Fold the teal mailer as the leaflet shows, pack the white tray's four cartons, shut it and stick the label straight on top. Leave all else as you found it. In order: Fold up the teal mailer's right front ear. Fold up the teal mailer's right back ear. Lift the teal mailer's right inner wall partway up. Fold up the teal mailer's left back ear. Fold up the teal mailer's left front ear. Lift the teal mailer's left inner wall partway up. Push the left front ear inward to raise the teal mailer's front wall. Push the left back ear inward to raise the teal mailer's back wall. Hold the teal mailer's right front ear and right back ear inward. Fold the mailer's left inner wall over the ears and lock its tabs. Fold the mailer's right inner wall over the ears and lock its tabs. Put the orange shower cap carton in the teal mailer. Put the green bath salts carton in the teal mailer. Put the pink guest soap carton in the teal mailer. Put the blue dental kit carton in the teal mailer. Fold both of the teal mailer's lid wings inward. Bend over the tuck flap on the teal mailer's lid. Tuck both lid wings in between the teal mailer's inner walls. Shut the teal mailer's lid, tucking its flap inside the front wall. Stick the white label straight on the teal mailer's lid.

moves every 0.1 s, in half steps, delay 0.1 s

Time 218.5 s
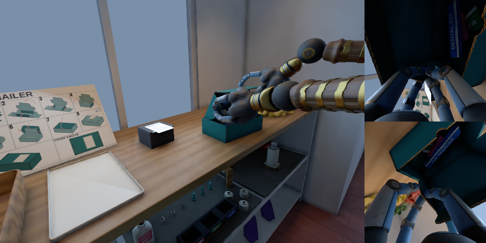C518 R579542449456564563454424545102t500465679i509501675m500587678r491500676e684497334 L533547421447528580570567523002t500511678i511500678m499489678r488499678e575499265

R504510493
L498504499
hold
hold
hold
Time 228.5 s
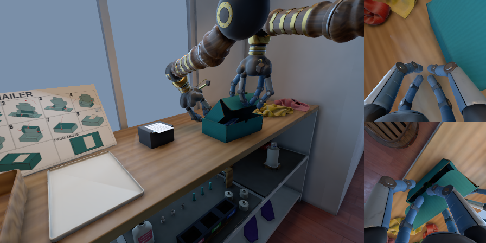C518 R565540422493599510447488584114t500452679i518500678m500586680r482500678e598482315 L523565465546584529576479438024t500522679i522500679m500479679r478500679e532475355

R507524490505500503500e498488477 L549514508
R504516493503500502500e499492487 L527508499
hold
L500502500501500498500
hold
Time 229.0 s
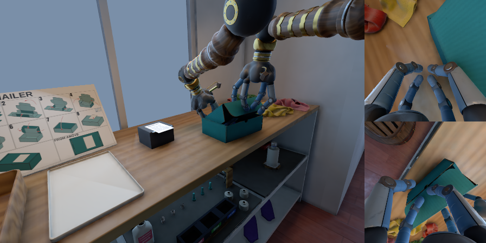C518 R566544420490598515448482583112t500452679i519500678m500584679r481501678e599479309 L534568468546584529576480439024t500522679i522500679m500479679r478500679e537474356

hold
hold
R498514503503502502500e491496499
R496524507505502503500e487490494
R493524510e480488506
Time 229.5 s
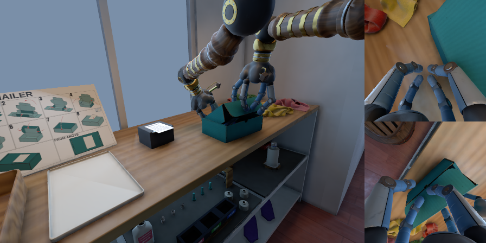C518 R565545421490598516448481583112t500452679i519500678m500584679r481501678e598479308 L534568469546584529576479438024t500522679i522500679m500479679r478500679e536474357

R491520513497502498500e470490521
R488516518490502493500i501501501m500504500r499499502e462496544
R487512520485500490500i502502501m500506499e462498561
R493516514488500492500i503503502m500507499r500500501 L503500499
R498520506493500496500i504504502r500501501
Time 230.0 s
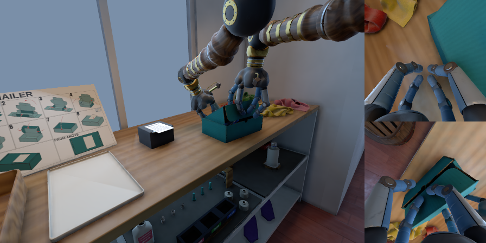C518 R562549424493599512449487585117t500452679i519499678m500588679r480499679e591477315 L534568468546584529576479438024t500522679i522500679m500479679r478500679e536474357

R503516499i504505502m500499501r500502501
Ri504507501m500492502r499503500
hold
hold
hold
